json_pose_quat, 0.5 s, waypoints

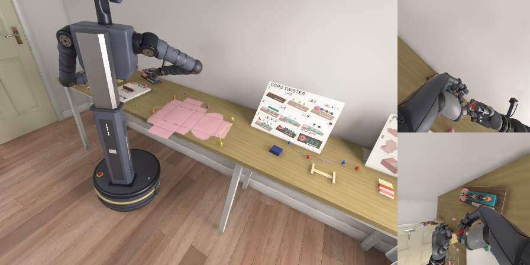R 481 -77 126, 9 100 0, 77 -7 -63, 9, tips 15 35 124, 24 59 126, 6 59 125, -10 41 61, -21 40 56. L 489 4 140, -8 -100 0, -100 8 0, 22, tips 15 -28 124, 24 -65 125, 7 -65 125, -10 -40 66, -22 -39 60. Base. Camera -1143 -526 723, 81 -2 -59, 3 -100 8
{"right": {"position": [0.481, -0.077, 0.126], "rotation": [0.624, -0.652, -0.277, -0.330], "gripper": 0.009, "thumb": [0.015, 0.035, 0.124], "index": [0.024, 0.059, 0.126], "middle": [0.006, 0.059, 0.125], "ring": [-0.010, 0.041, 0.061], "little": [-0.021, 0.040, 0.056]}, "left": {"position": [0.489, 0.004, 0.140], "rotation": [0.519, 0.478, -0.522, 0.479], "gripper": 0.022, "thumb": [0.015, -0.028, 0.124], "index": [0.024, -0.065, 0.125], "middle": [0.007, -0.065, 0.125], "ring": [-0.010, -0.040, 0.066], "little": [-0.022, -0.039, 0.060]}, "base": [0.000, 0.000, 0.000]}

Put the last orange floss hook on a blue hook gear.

{"right": {"position": [0.491, -0.048, 0.133], "rotation": [0.544, -0.724, -0.324, -0.275], "gripper": 0.000, "thumb": [0.015, 0.039, 0.124], "index": [0.023, 0.054, 0.124], "middle": [0.006, 0.058, 0.125], "little": [-0.021, 0.041, 0.055]}, "left": {"position": [0.489, 0.051, 0.138], "rotation": [0.474, 0.514, -0.576, 0.424], "ring": [-0.010, -0.040, 0.065], "little": [-0.021, -0.039, 0.060]}}
